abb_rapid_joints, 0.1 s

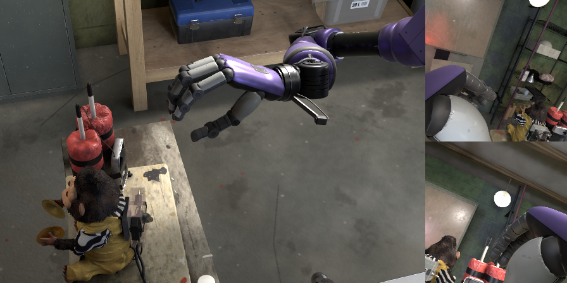R joints 36 51 -33 143 -13 -66 74, 753 -288 268, 85 19 -48, 51 -13 85, 58, tips 26 38 217, 37 121 219, 7 123 219, -22 123 213, -48 127 191. L joints 57 38 -8 116 73 -80 64, 755 246 393, 9 -84 -53, -99 -3 -13, 168, tips 26 18 216, 37 -182 218, 7 -183 219, -22 -184 213, -49 -181 180. Torso joints 400. Camera 991 706 1271, -20 -66 -72, -97 26 3
T_ROB_R: MoveAbsJ [36.5,50.7,-33.5,143.5,-12.5,-65.6,74.2], vmax, fine, tool0;
T_ROB_R: g_MoveTo 58.4;
T_ROB_R: Set_thumb [26.4,37.5,217.5];
T_ROB_R: Set_index [36.6,120.8,219.3];
T_ROB_R: Set_middle [7.2,123.4,219.1];
T_ROB_R: Set_ring [-21.7,122.8,212.8];
T_ROB_R: Set_little [-48.3,126.8,191.3];
T_ROB_L: MoveAbsJ [56.6,38.2,-8.2,115.8,73.3,-79.8,64.4], vmax, fine, tool0;
T_ROB_L: g_MoveTo 168.0;
T_ROB_L: Set_thumb [26.2,18.5,216.2];
T_ROB_L: Set_index [36.9,-182.3,218.3];
T_ROB_L: Set_middle [7.0,-182.9,219.3];
T_ROB_L: Set_ring [-21.9,-184.0,212.8];
T_ROB_L: Set_little [-49.1,-180.7,180.0];
Set_torso [400.0];

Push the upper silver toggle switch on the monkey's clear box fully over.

T_ROB_R: MoveAbsJ [35.1,48.1,-38.0,141.1,-23.8,-60.2,71.4], vmax, fine, tool0;
T_ROB_R: g_MoveTo 51.0;
T_ROB_R: Set_thumb [26.4,44.5,216.5];
T_ROB_R: Set_index [36.6,118.8,218.3];
T_ROB_R: Set_middle [7.2,121.6,219.3];
T_ROB_R: Set_ring [-21.7,122.4,212.8];
T_ROB_R: Set_little [-48.2,125.7,191.3];
T_ROB_L: MoveAbsJ [56.6,38.2,-8.2,115.7,73.4,-79.8,64.4], vmax, fine, tool0;
